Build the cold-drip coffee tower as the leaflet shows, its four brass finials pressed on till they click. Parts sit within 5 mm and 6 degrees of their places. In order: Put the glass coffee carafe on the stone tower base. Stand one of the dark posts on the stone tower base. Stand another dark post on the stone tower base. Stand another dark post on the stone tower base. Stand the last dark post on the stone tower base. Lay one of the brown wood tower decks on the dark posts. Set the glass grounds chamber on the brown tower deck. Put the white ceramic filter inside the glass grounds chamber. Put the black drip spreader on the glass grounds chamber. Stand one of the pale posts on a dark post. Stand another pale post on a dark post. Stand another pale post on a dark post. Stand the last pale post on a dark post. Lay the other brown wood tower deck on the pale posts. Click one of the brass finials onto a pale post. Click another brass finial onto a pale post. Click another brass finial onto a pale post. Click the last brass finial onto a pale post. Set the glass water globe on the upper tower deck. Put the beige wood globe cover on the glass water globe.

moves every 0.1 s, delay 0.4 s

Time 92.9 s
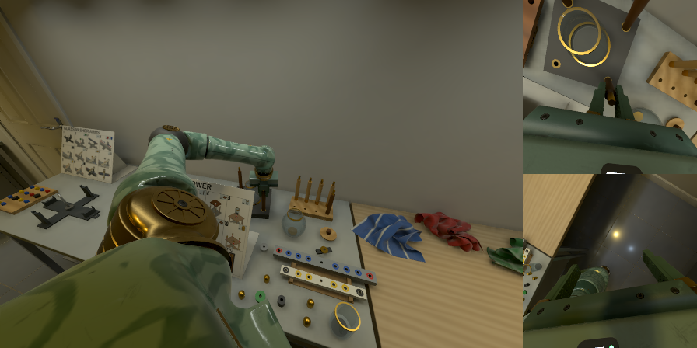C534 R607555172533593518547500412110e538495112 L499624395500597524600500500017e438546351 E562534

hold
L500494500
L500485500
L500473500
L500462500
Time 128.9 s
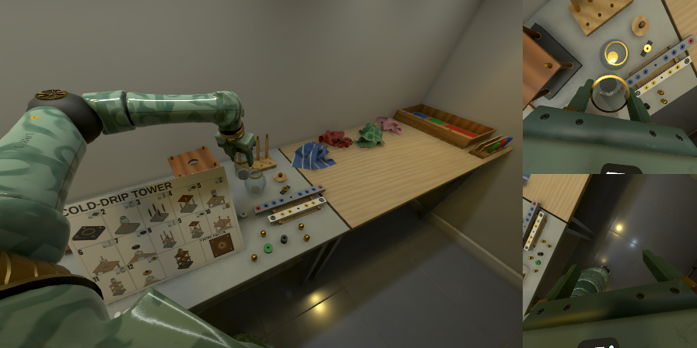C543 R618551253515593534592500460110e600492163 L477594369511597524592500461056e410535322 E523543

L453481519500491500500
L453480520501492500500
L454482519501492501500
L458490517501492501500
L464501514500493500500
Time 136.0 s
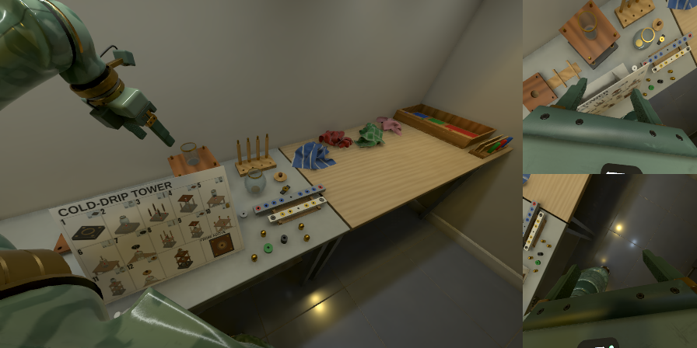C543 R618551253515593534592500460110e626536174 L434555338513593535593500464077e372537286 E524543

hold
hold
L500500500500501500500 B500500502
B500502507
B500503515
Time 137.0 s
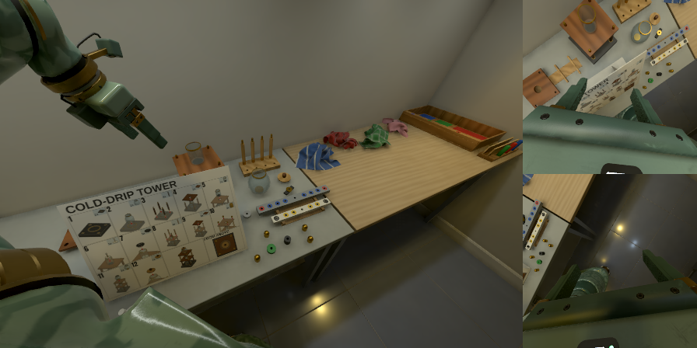C543 R618551253515593534592500460110e625536172 L434551332515593535592501460077e372537285 E523543

B500511556
B500513561
B500514566
B500515570
B500515574
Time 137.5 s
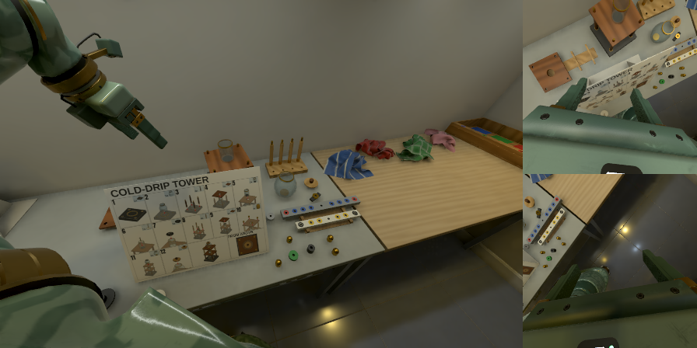C543 R618551253515593534592500460110e625536170 L434551332515593535592501460077e373537286 E523543

B500516577
B499517580
B499517581
B500517583
B500517584
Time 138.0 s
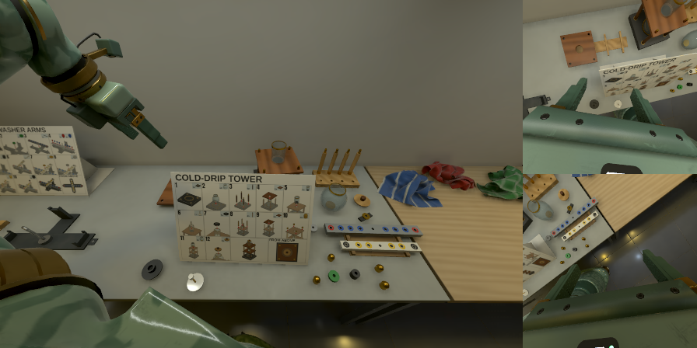C543 R618551253515593534592500460110e625536169 L434551332515593535592500460077e374537287 E523543

B500518584
B500517582
B500517581
B499517579
B500516576
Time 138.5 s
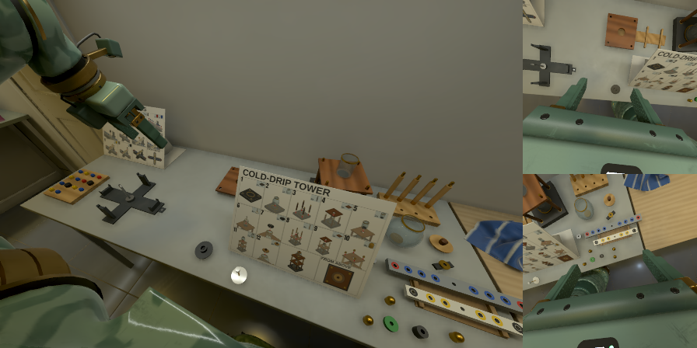C543 R618551253515593534592500460110e625536169 L434551332515593535592500460077e374537287 E523543

B500515573
B500514569
B500513564
B500512559
B500512553
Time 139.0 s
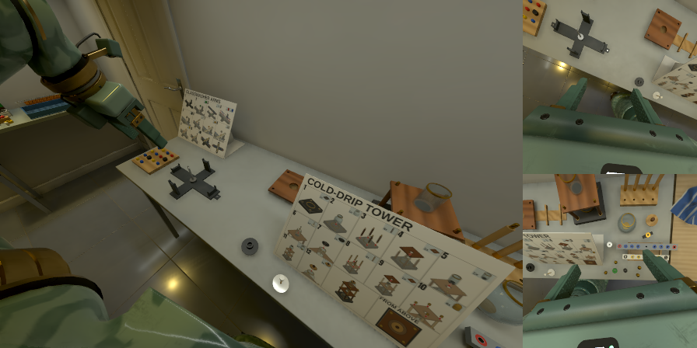C543 R618551253515593534592500460110e626536169 L434551332515593535592500460077e374537287 E524543

B500510547
B500508541
B500507534
B500506527
B500504519
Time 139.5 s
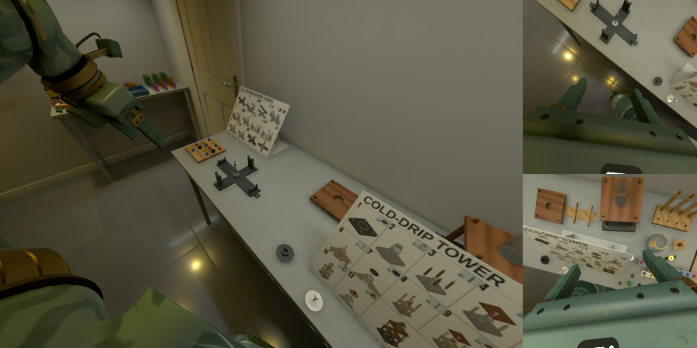C543 R618551253515593534592500460110e626536171 L434551332515593535592500460077e373537286 E524543

B500502512
hold
hold
hold
hold
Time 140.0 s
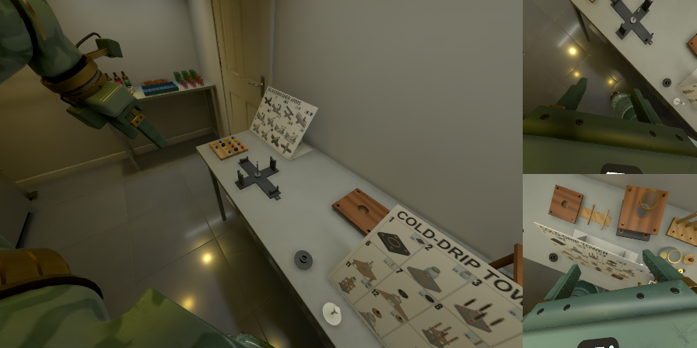C543 R618551253515593534592500460110e626536173 L435551332515593535592500460077e372537285 E524543

hold
E493501
E471503
E440506
E407509
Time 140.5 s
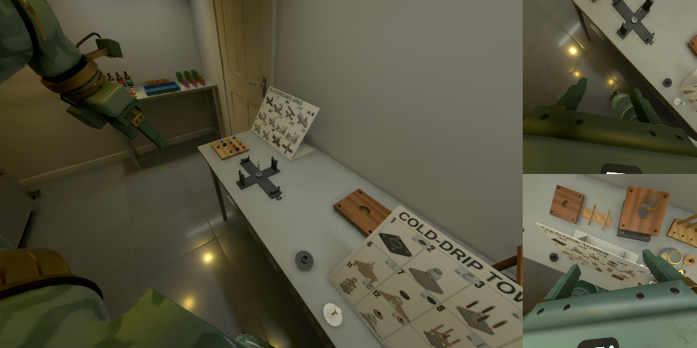C543 R618551253515593534592500460110e626536174 L434551332515593535592500460077e372537284 E524543

E380512
E363514
E360514
E371513
E394511
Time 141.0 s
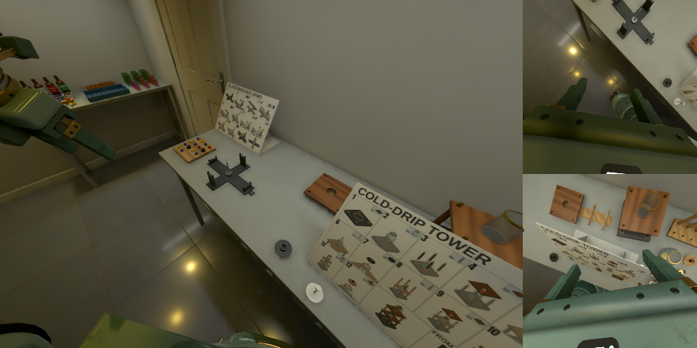C545 R607550284505593537599500486110e636535210 L409550311505593537599500486077e361536249 E508544

E428507
hold
hold
hold
hold
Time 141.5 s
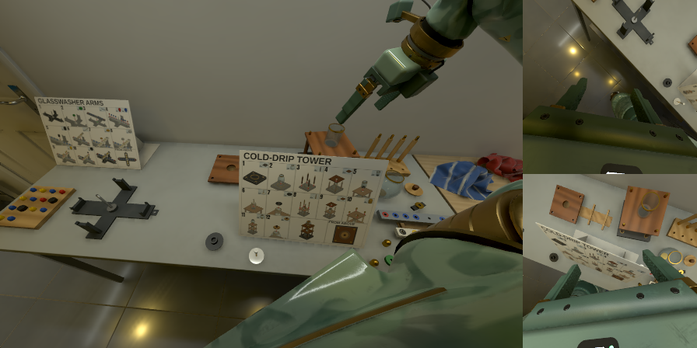C549 R547549341481593532585500552110e616534302 L377549237480593532586500552077e379535158 E469548

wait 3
R500497500 L500497500
R501491499e502489497 L501491499e502490498
R501484499e504478495 L501484499e502481497
R501477498e503471495 L501477499e503475497
R501473499e501472498 L501473499e501473499
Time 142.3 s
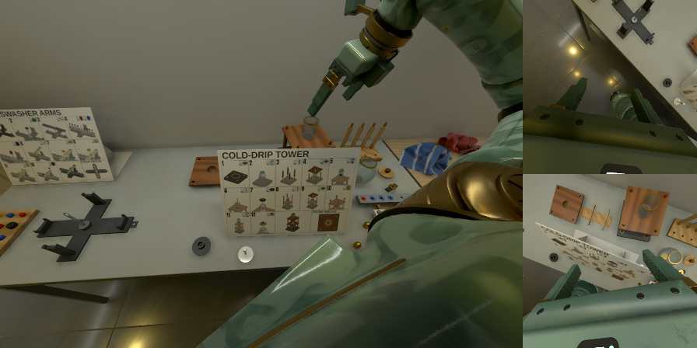C549 R536549345478593530580500560110e609534312 L376549226477593530581500559077e386535148 E464549

R499470501e498475502 L500471500500500500500e500473500
R499473501e498477502 L500473501e500475500
R500478500e500478499 L500477501e501477499
R500479500e501478499 L500480500e501478499
R500483500e502476497 L500483500e502480498
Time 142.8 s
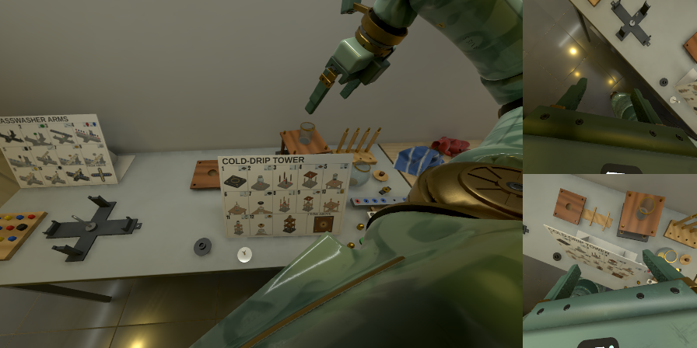C549 R535548347478593530580500560110e608532314 L375548228477593530581500559077e384534150 E464549

R499490500e505476492 L499490500e502484497
Re504483493
hold
hold
hold
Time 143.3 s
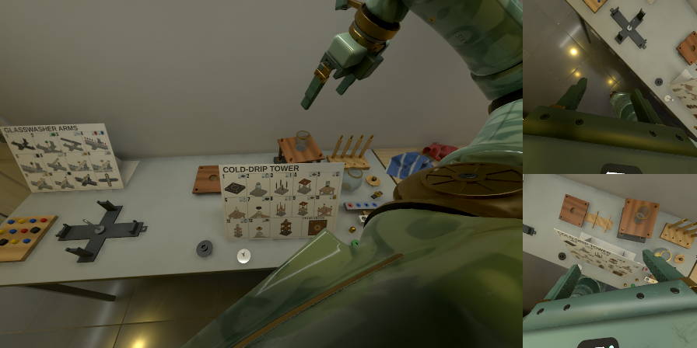C549 R533548350478593530580500560110e606531316 L373548231477593530581500559077e383533152 E464549

hold
R496508500499499499460
R489519500498499498460
R482532500497498498460
R477541500497497497470
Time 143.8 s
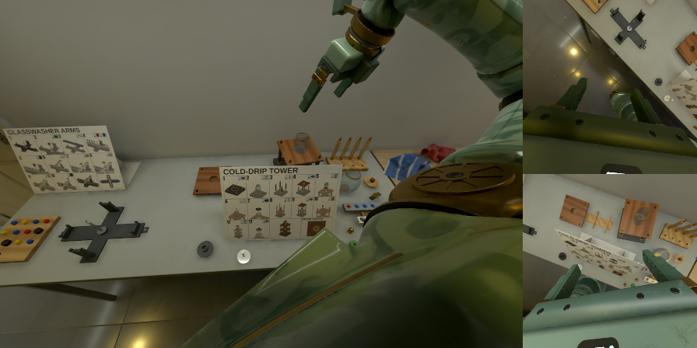C549 R533549350478593530580500560110e607529314 L373549231477593530581500559077e383533151 E464549

R475545497496497496500
R473546494496497496500
R473546491496497496500
R473546488496496497500
R474545484496496497500
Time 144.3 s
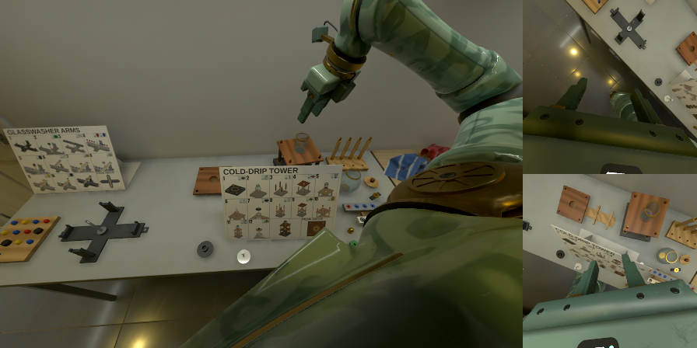C549 R526562350481595525578499562040e600541322 L373549231477593530581500559077e383533151 E464549

R474544481496497497500e473534505
R474542477496497497500e472536502
R475541474496497497500
R476539471496498497500
R477537467497498497500
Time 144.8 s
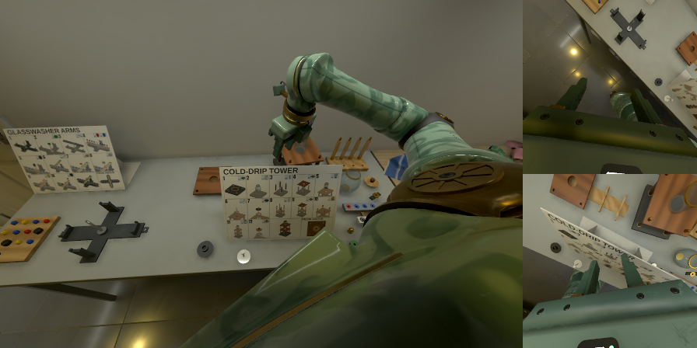C549 R511587344486598517574499567040e586559330 L373549231477593530581501559077e383533151 E464549

R478535464497497497500e472530492
R478534463497497497500
R478533462496498498500
R478533462496498498500
R479532462497497498500e473529480
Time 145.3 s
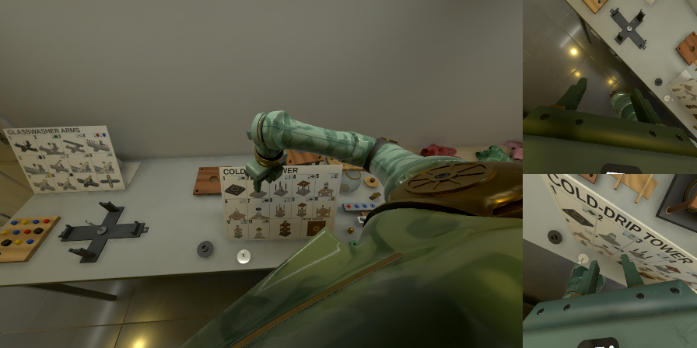C549 R497610330492599509571499571040e571576330 L373549231477593530581501559077e383533152 E464549

R480533463497498498500e475529476
R483536469498498498500e482527473
R488537477498498499500e490523472
R494531488e498517478
R498522497e502510486
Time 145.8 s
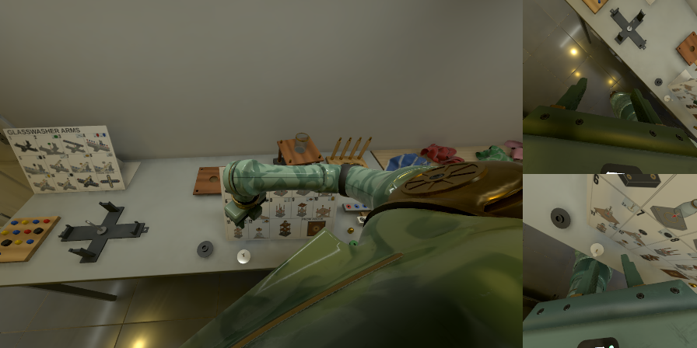C549 R486629309498600503567499574040e555592322 L373549231477593530581501559077e383533151 E464549

R500511501
hold
hold
hold
hold
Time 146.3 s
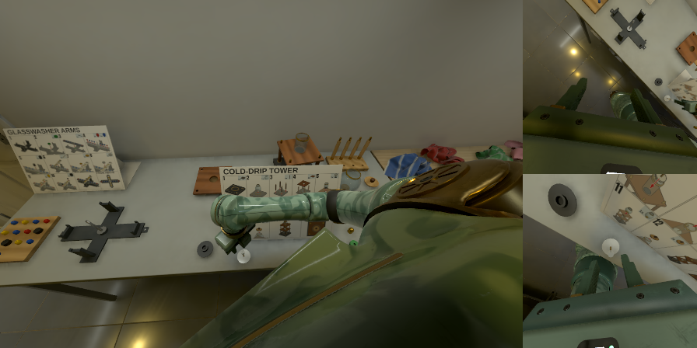C549 R480646299500600500565500576040e551602310 L373549231477593530581500559077e383533152 E464549

R503509498
R505520495
R505526495
R504526497
R502520499
R500513500
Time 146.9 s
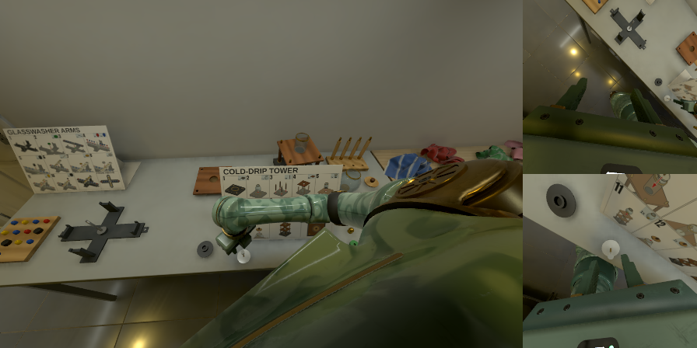C549 R480648298500600500565500576040e552603309 L373549231477593530581500559077e383533152 E464549

R500506500
hold
hold
R500499500500500500460
hold
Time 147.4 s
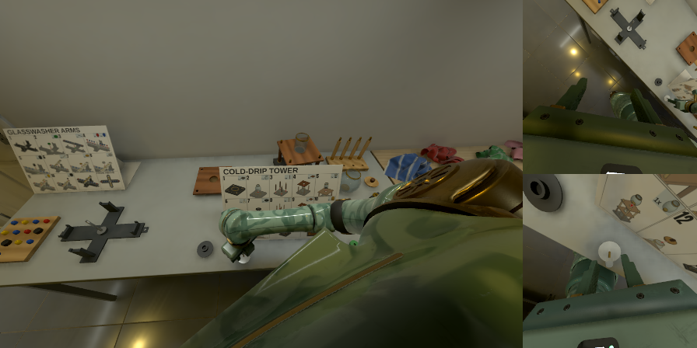C549 R482660297500600500565500576040e554605305 L373549231477593530581500559077e383533152 E464549

hold
hold
hold
hold
R500489500
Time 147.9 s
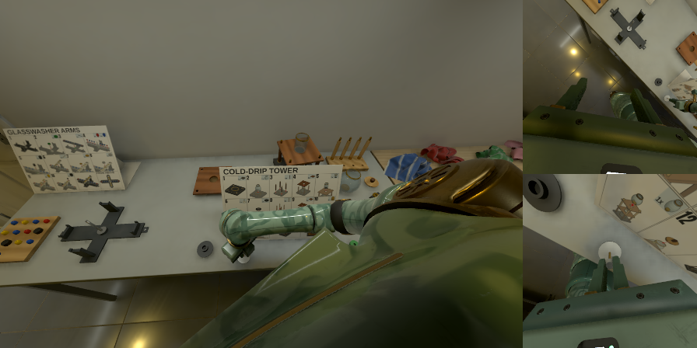C549 R482660297500600500565500576012e554605304 L373549231477593530581500559077e383533152 E464549

R500478500
R501465499
R501454500
R500448500
R500446500
R499446500e480461545
R500446499
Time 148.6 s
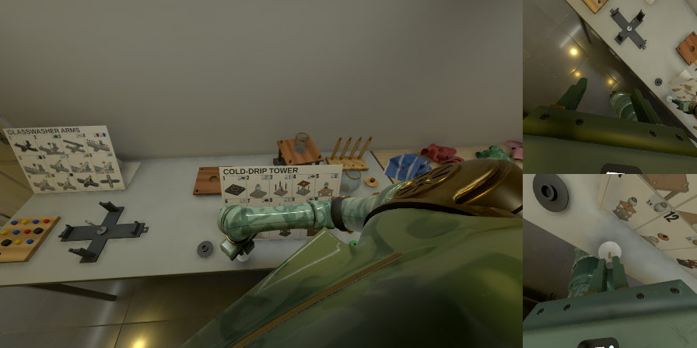C549 R482651297499600500565500576011e554604307 L373549231477593530581500559077e383533152 E464549

R501445499
R501445500
R501445500
R502445501
R505446506500501499500
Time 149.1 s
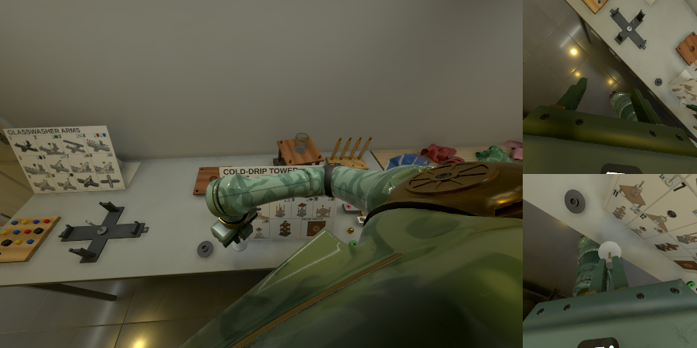C549 R481623297499600501565500576011e545588326 L373549231477593530581501559077e383533151 E464549

R508448512500502499500
R513454521499503499500e521450511 L501499500
R518461530499505500500
R522472538500506500500
R525483543500506499500
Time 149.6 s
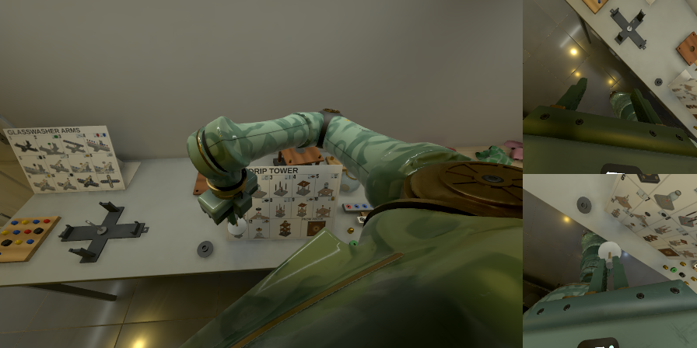C549 R483593298499600501566500575011e537558341 L373549231477593530581500559077e383533151 E464549

R527493546500507499500e547491493
R527500547501507500500e545499491
R528505547501507500500
R528507547501507499500
R527506547501507499500
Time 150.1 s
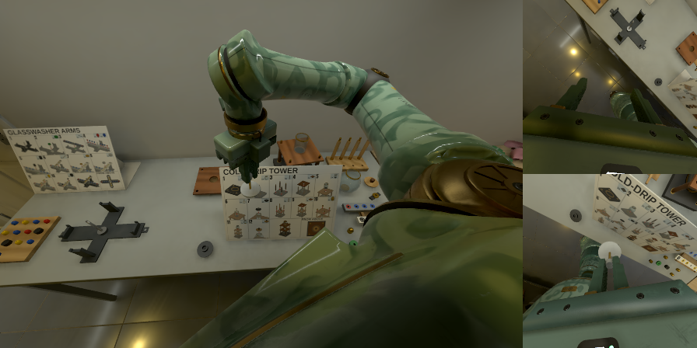C549 R492576315500600500572500569011e556541344 L373549231477593530581500559077e383533151 E464549

R527506547501507500500
R527507547501507500500
R527507547501507500500
R528507547501506499500
R528507548501506499500
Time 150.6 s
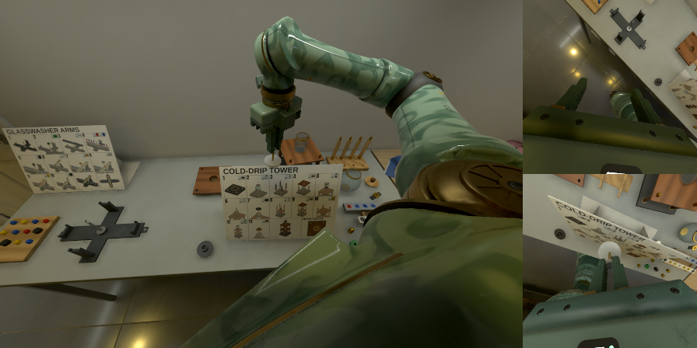C549 R507577341500600500580500559011e577541338 L373548231477593530581500559077e383533152 E464549

R527508547501507500500
R527507547501507500500
R527507547501507500500e493507503
R527507547501507499500e488509505
R526508546501507499500
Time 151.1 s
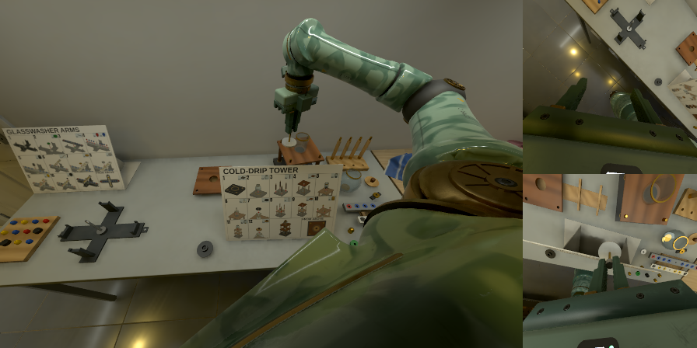C549 R522580366500600500587500549011e584543334 L373548231477593530581500559077e383533152 E464549

R525510543501506499500
R520516534501505500500
R513523523501504500500
R506523512501502499500
R502520504
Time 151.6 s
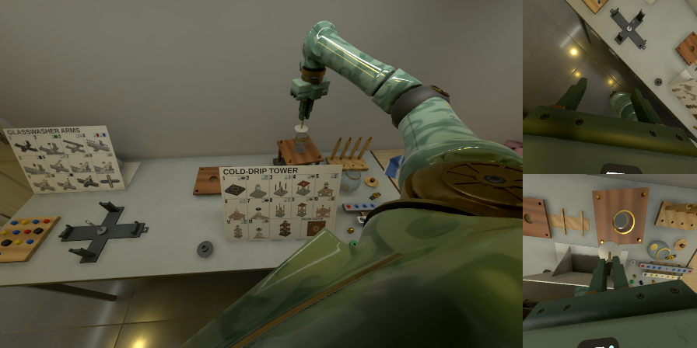C549 R536585392500600499593500538011e580547336 L373549231477593530581501559077e383533152 E464549

R500512501
hold
hold
hold
R497507500
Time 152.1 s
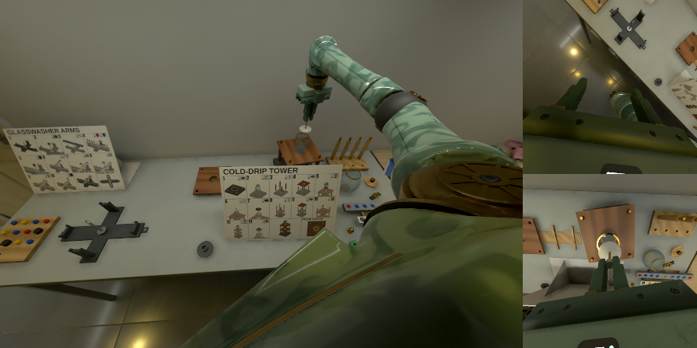C549 R543595403500600500595500532011e574551338 L373549231477593530581500559077e383533151 E464549

R496515501
R497517501
R499515501
R500513500
R501514499
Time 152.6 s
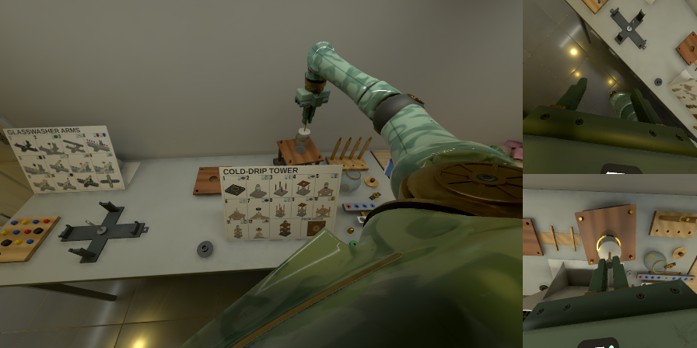C549 R542598403500600500595500532011e574552338 L373549231477593530581500559077e383533152 E464549

R500519499
R500524500
R500526500
R501525500
R500520499
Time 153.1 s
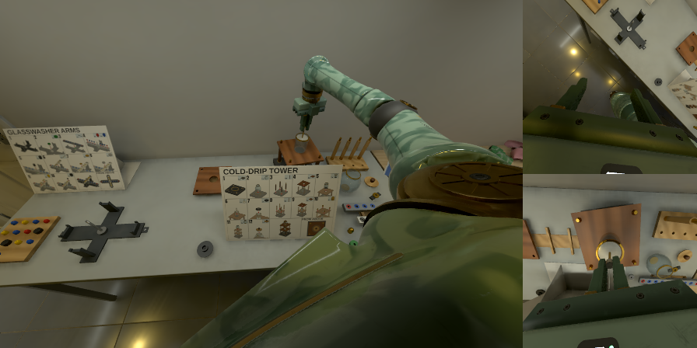C549 R541607403500600500595500532011e573555338 L373549231477593530581500559077e383533152 E464549

R500515499
R500508500
R500502500
hold
hold
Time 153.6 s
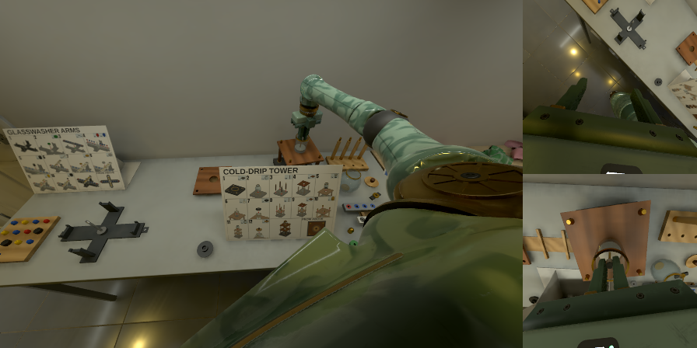C549 R541620403500600500595500532011e571560337 L373549231477593530581500559077e383533152 E464549

R500500500500500500510
R500500500500500500508
hold
hold
R500494499
R500484499
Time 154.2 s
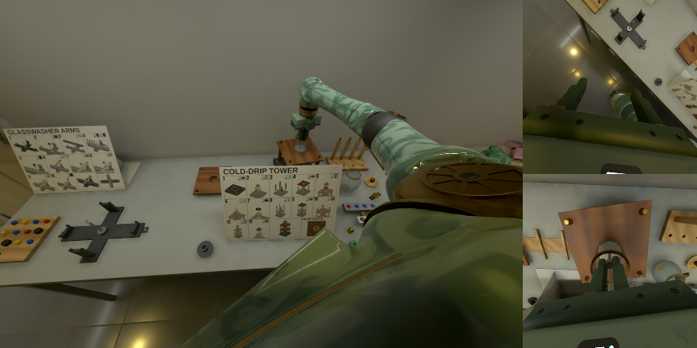C549 R541621403501600500595499532013e570561337 L373549231477593530581500559077e383533152 E464549

R499470499
R498457497
R492453491501499501500
R484456483501497501500
R474466474501496501531
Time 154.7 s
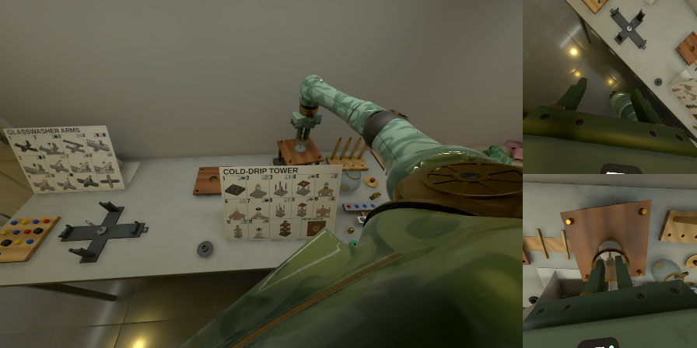C549 R541618403500600500595500533019e571560337 L373549231477593530581500559077e383533152 E464549

R466479466501495501500
R462491462501494501500
R461498460501494501500
R460502459501494502500
R459503459501494502500
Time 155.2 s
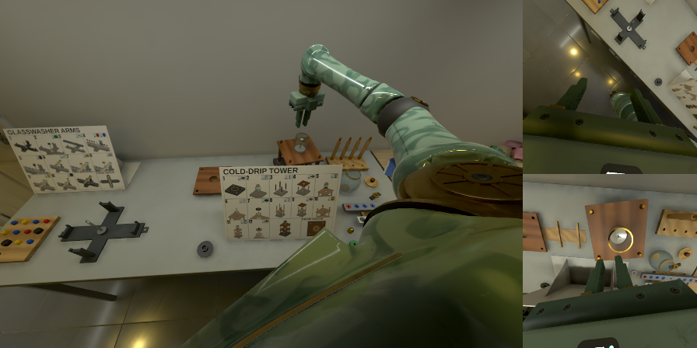C549 R534596396499600502593500536019e577552337 L373549231477593530581501559077e383533152 E464549

R459504459501494502500
R458503460501494502500
R459503460501493502500
R460503460501493502500
R460503459501494502500
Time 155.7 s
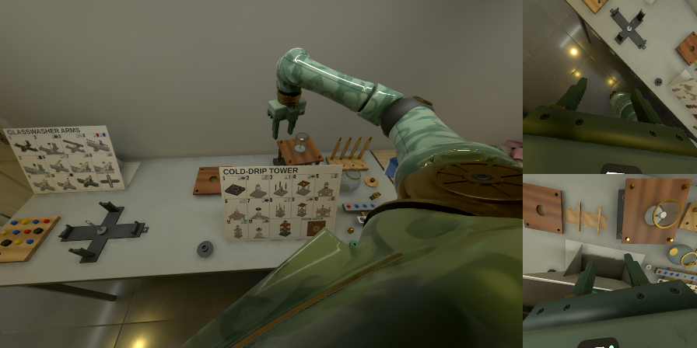C549 R514594375497600506589500546050e577552337 L373549231477593530581501559077e383533152 E464549

R460503460501494502500e468510506
R459502460501494502500e464510505
R460502460502494502500e462507504
R460502460502494502500e460506503
R461503460501494502500e456506500
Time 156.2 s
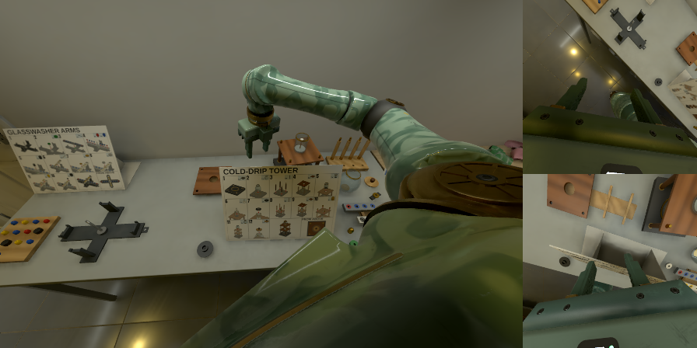C549 R492596353493599509583501556050e566555340 L373549231477593530581501559077e383533152 E464549

R461504461502494502500e456505498
R461505461502494502500e455506494
R462510462501494501500e456511490
R463518463501494501500
R467528467501495502500
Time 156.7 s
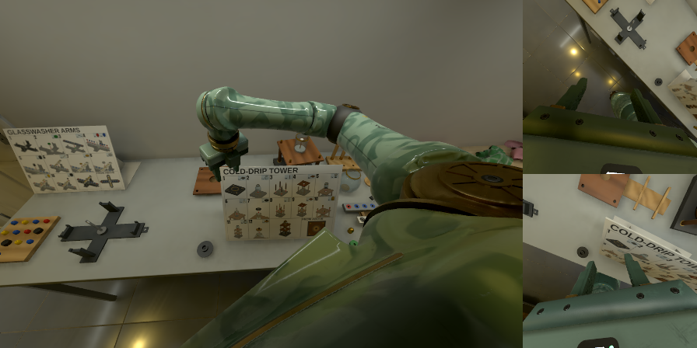C549 R470597332489599511576501565050e544560342 L373549231477593530581501559077e383533152 E464549

R472537472501496502500
R479544479501497502500e485536476
R486550486501497501500e495539475
R492554492
R497556496
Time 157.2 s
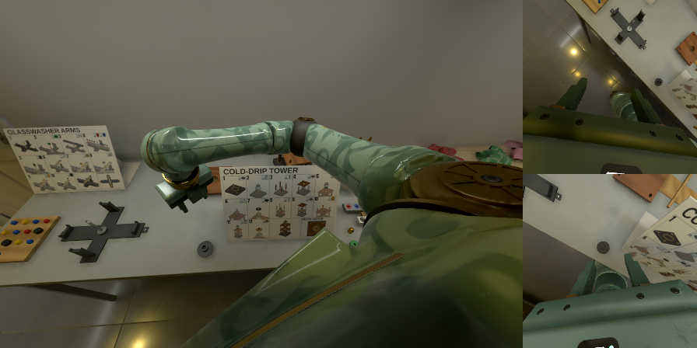C549 R450606312486598513569500573050e522566335 L373549231477593530581500559077e383533152 E464549

R500555499500500501500
R502553501
R502545502
R502533501
R502519501
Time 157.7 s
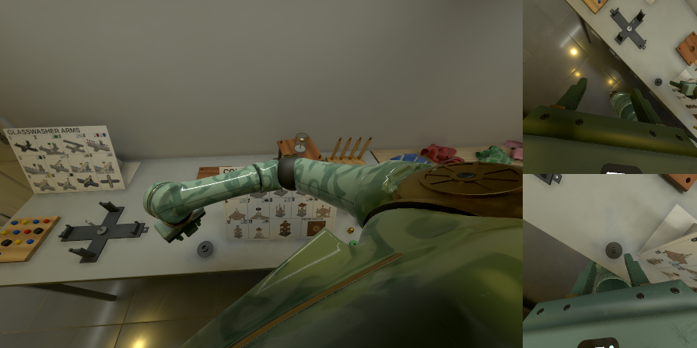C549 R442633304485598514566499575050e518584323 L373549231477593530581500559077e383533152 E464549

hold
R501502501
hold
hold
R502506500
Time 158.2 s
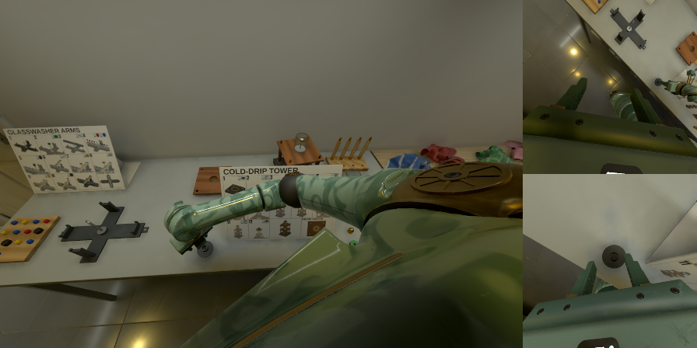C549 R442653304484598514566500575050e520592316 L373549231477593530581500559077e383533152 E464549

R504514499
R506521498
R506524499
R504523499
R501518500
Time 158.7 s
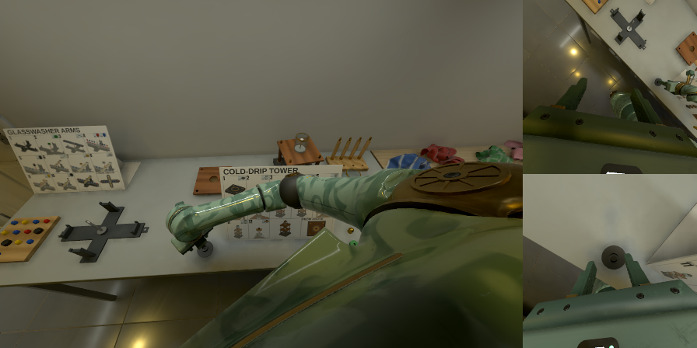C549 R443655304484598514566500575050e521593316 L373549231477593530581500559077e383533152 E464549

R501513500
R501508500
R500504499
hold
hold
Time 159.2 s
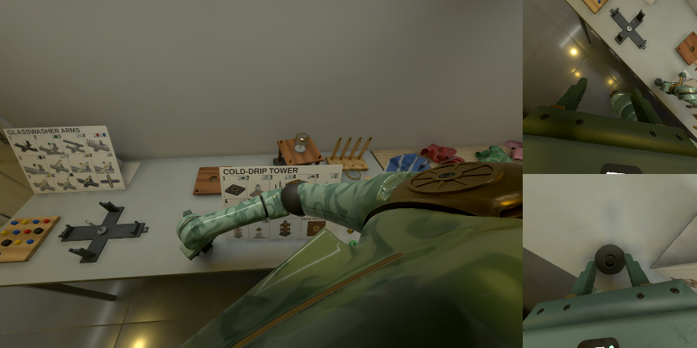C549 R445666304484598514566500575050e522596312 L373549231477593530581500559077e383533152 E464549

R500499500500500500460
R501499501500500500460
R500499501500500500464
R500500500
hold
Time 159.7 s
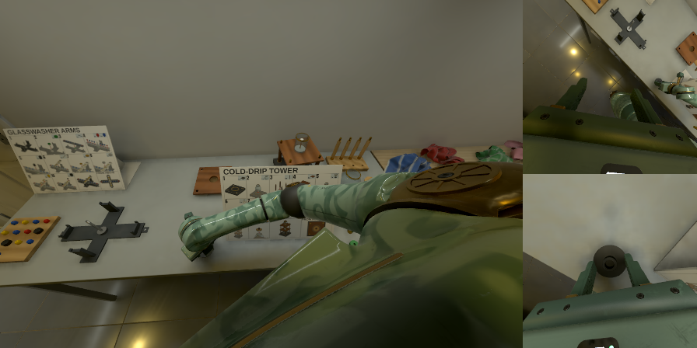C549 R445669304484598514566500575050e522597312 L373549231477593530581500559077e383533152 E464549

hold
hold
R501489500
R501477500
R500464500e502490513
R500454500e500486516
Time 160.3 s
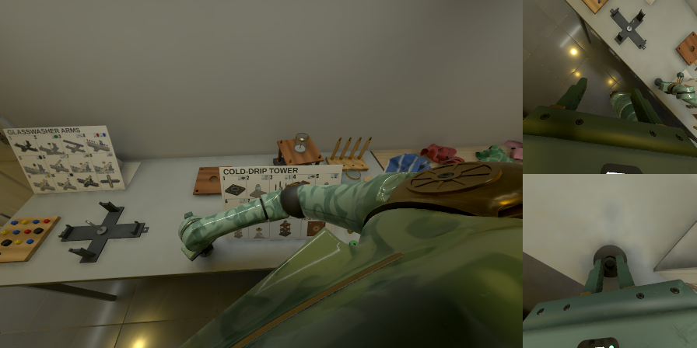C549 R445669304484598514566500575023e522597312 L373549231477593530581500559077e383533152 E464549

R500448500500500500500e498484516
R501446500
R500444499
R501445500
R502445502
